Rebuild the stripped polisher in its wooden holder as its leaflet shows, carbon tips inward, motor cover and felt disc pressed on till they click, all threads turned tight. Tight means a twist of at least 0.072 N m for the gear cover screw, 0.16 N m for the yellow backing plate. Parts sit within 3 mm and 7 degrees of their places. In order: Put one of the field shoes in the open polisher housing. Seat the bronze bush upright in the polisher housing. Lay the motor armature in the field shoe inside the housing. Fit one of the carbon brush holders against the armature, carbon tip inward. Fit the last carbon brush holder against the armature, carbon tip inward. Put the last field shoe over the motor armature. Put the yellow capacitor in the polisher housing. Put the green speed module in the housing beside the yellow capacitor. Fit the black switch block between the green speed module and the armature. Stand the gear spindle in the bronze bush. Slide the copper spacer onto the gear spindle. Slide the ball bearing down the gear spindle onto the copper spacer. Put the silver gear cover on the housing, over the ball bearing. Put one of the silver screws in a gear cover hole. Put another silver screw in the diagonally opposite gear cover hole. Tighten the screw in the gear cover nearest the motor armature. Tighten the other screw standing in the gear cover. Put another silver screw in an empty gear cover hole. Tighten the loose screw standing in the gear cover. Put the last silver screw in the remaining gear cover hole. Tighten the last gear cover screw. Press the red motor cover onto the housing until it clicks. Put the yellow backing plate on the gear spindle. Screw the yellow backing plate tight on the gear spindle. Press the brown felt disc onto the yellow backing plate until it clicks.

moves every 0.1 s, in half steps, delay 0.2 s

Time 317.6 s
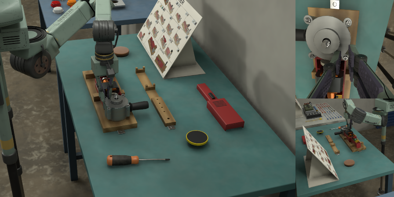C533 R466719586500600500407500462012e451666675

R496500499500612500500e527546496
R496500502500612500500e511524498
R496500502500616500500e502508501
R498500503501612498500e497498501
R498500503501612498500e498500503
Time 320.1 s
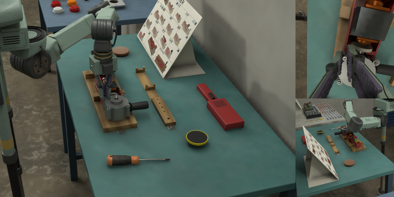C533 R465719588500600500590500543008e457682675

hold
R500500500
hold
R500500500500500500510
R500500500500500500508
hold
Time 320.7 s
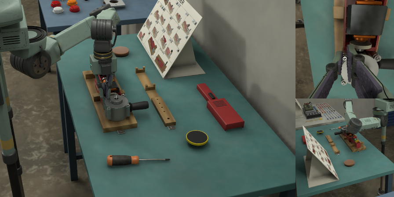C533 R465719588500600500595500531007e459685674

hold
hold
hold
R500480500e496482499
R500460500
R500440500
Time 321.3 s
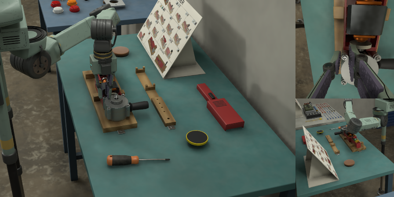C533 R465719588500600500595500531015e459685674

R500436500
R500458500
R500484500
R500500500
hold
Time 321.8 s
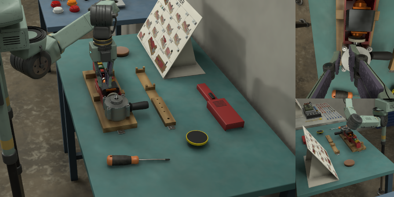C533 R465706588501600500595499531015e458677673

hold
B501495500
R500500500 B503487500
B505478500
B506470500
B507465500
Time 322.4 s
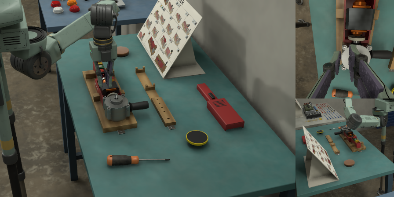C533 R466706587501600500595500531015e459677671

B507463500
B508463500
B507465500
B506470500
B504477500
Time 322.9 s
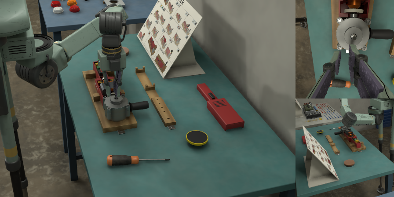C533 R474706571500600500595500531015e468677655

B503487500
hold
hold
hold
hold
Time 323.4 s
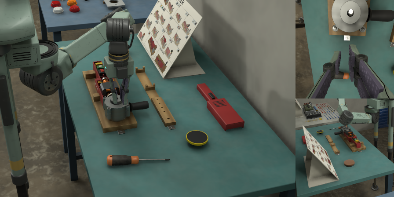C533 R479706562500600500595500531015e473677646

hold
hold
hold
R520504509500480500540e482486512
R545508519500456500540e457460524
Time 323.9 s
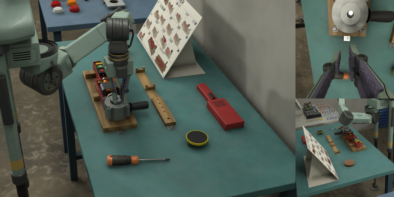C533 R479706562500600500595500531015e473677646

R569514530500434500540e450458527
R582518537500418500540e460468519
R589520539498412499540e472480512
R591520541498410499540
R593520542499408497540e494492501
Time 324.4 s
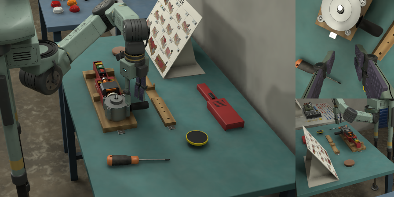C533 R494709568500600500568500573044e465670650

R594520540501408498535e505498496
R594522540500408500500e508494491
R591520541500410500500
R589520539499412497500
R592520539501410498500
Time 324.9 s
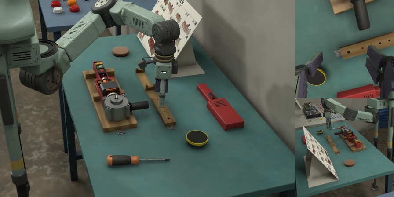C533 R517715579499600500495500600088e464668650

R592522539501410498500
R594520540501408498500
R592520539499410497500
R594520540501408498500
R590522538501410498500
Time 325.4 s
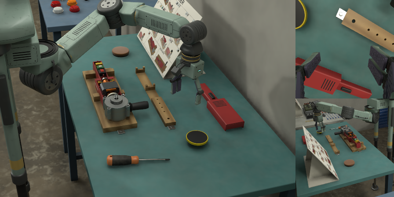C533 R541720589499600500424499565092e469666645

R592522536501410498500
R587520536502410497500
R581520534502412497500
R562520526501436498500
R542520517499464497500
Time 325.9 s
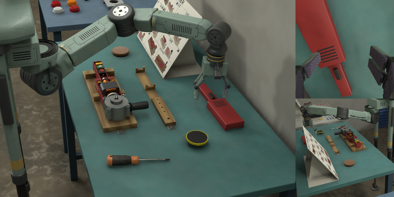C533 R564725599499600500400499491092e480669635

R522512507499486497500
hold
hold
hold
R502518497
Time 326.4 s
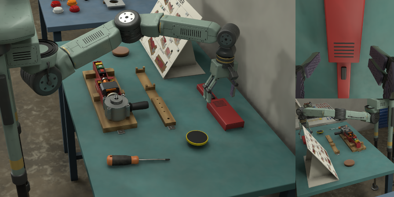C533 R571728602500600500405500468092e485672629

R505536496500502500500
R505544496
R501536498
R498528499
R500522500
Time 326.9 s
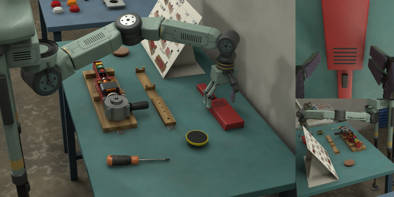C533 R572735601500600500405500469092e486675629

R502512501
R500504500
hold
R500500500500500500469
hold
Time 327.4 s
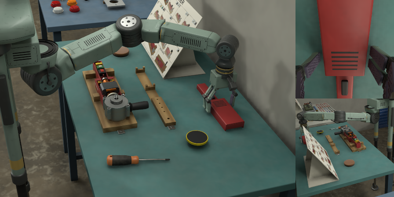C533 R572738601500600500405500469092e486677630

hold
hold
hold
hold
hold
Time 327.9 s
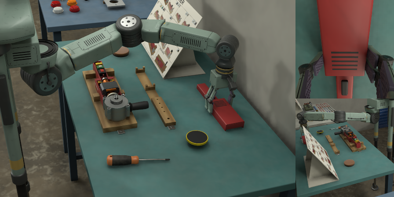C533 R572738601500600500405500469074e486677630

hold
hold
hold
R500492500
R497480501
R482458502
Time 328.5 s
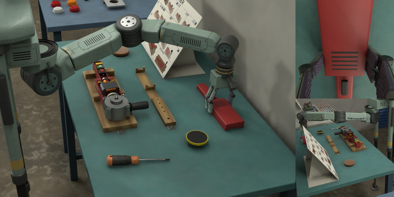C533 R572738601500600500405500469073e486677630

R459442506
R429442515
R407456519
R394468520e423480573
R393470519e426502573
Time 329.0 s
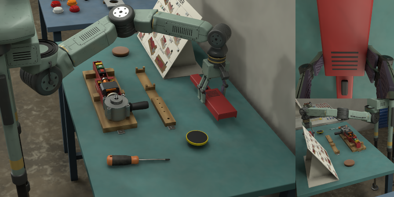C533 R562727603501600500405501469073e480670636

R392470520501502503500e424508569
R395470522e423496556
R392470523
R394470520
R392468520
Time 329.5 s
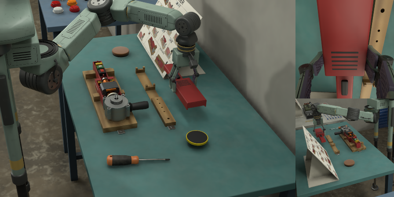C533 R535720609501600501405501470073e459667654

R393470519498502503500
R392470520
R394470520
R392470520
R392470520
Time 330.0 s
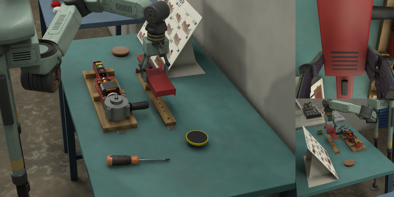C533 R507712614501600500404501470073e435664663

R392470520
R394474520501502503500e397508505
R396492521e390508497
R399514520e391522496
R417532516
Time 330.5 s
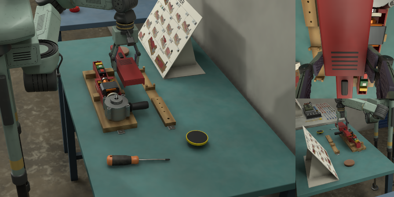C533 R480705619501600500404501471073e409665667

R439542511
R467538506
R488526504
R497512501
hold
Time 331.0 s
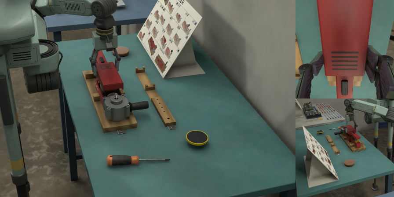C533 R464714622500600500404500471073e388673667

hold
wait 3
R500502500
R502504501
R502508501
R501508498
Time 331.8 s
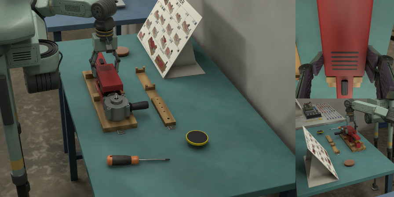C533 R463715622500600500404500471073e388674667

R500510500
R500510500
R500510500
R500510500
R500510500
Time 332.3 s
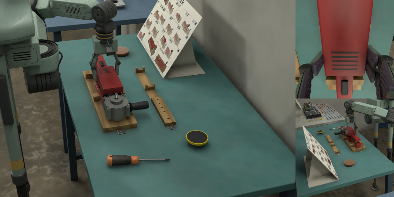C533 R464718622500600500404500471073e388675667

R500510500
R500510500
R500510500
R498510499
R498510499
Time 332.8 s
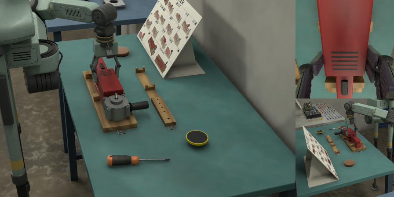C533 R464720622500600500404500471073e388676668

hold
R500498500
hold
hold
hold
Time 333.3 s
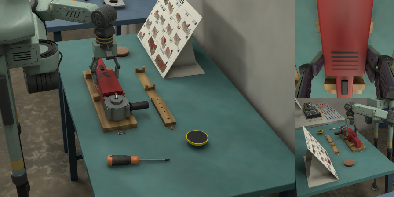C533 R463721622500600500404500471073e387677668

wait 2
R500504500
R500510500
R500514500
R500516500
R500518500
R500520500
R500520500
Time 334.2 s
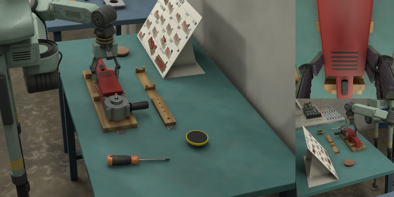C533 R463722622500600500404500471073e388677668

R500518500
R500512500
R500506500
R500500500
R500494500
hold
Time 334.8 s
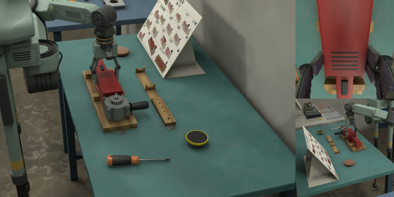C533 R463722622500600500404500471073e387678668

hold
hold
hold
hold
hold
hold
R500498500
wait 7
R500500500500500500514
hold
hold
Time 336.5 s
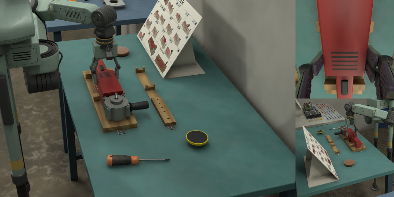C533 R463722622500600500404500471073e387677668

hold
hold
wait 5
R500498500
R500496500
hold
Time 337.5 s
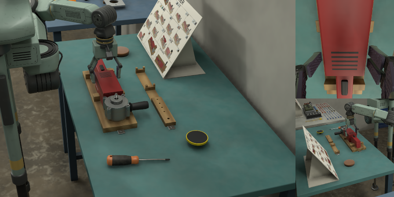C533 R463722622500600500404500471087e387677668

hold
R500496500
R500480500
R502462497
R519454484500496500500
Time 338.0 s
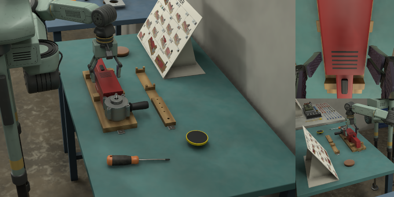C533 R463721622500600500404500471087e388677668

R540458467500490500505
R562474448500484500500
R573490436500480500500
R579498431498478499500e619464492
R584500427498476499500e636490496
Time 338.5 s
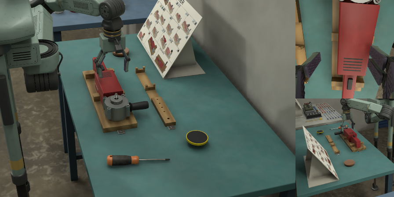C533 R473711614500600500407500464092e398666667

R586500428498476499500e639504491
R582500430498476499500e633512482
R579504431499478497500e621510472
R582512430499480497500e620520466
R584520431501478498500e612512458
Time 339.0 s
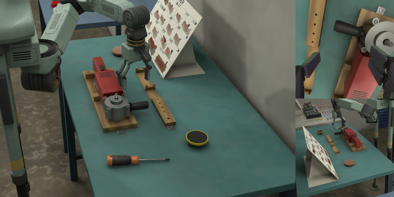C533 R494711596499600500417499445092e431662664

R581528432500476500500e599508454
R578530432498478499500e599526451
R579530431499478497500e596534449
R581532432499478497500e584520441
R580532433499478497500
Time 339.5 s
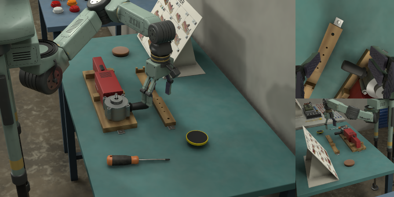C533 R514717578499600500429499430092e460665652

R581532432499478497500
R577532434498478499500
R575530437498480499500
R568528443499480497500
R556522454501484498500
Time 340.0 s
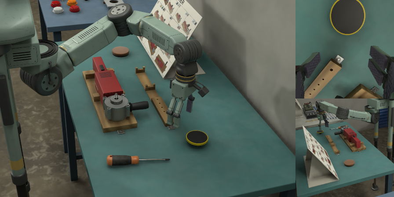C533 R534724560499600500444499417092e479669635

R541516468501488498500
R523510484
hold
hold
hold
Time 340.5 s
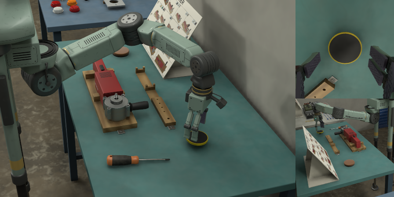C533 R545728551499600500453500412092e489671622

hold
hold
hold
R500502500
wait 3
R502514497
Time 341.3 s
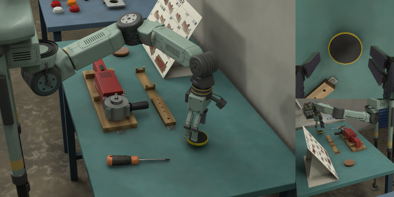C533 R545729551500600500453500412092e489672622

R506530495
R505536496
R501530498
R500522500
R500516500
hold
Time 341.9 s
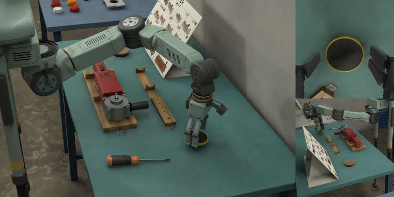C533 R546735551500600500453500412092e490675622

R500504500
hold
R500500500500500500468
hold
hold
hold
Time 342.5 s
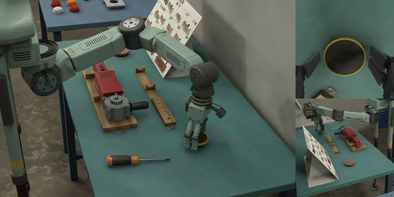C533 R546737551500600500453500412092e490676622

hold
hold
hold
hold
hold
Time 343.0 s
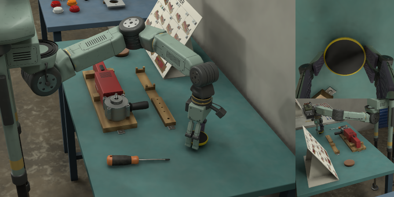C533 R546737551500600500453500412073e490676622

hold
R500492500
R499482502500498500500
R487458505500492500500
R469440513500480500500
R441436525500454500500
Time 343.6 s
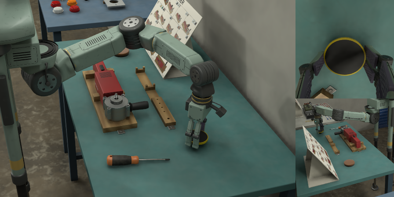C533 R546736551500600500453500412073e490675622

R419448537500430500500e455476559
R406456542499420502500e449484567
R404460541499420504500e450498565
R401460541501420503500e442484560
R401460541501420503500e442490557
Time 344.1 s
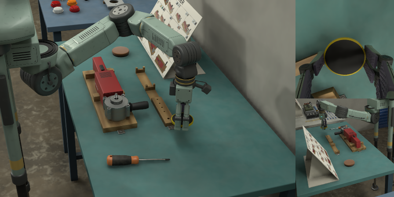C533 R530722558501600499495499400072e480667633

R403458543501420503500e437486554
R403460543499420504500e433484548
R403460543499416504500e431488547
R401460541501414503500e421480545
R403464543501420503500e406468538
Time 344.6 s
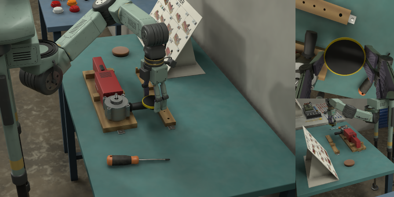C533 R505711568501600500561499421072e463663648

R404468541501424503500e394462534
R414484538499432504500
R431504530499444504500
R459516518501466503500
R484518506
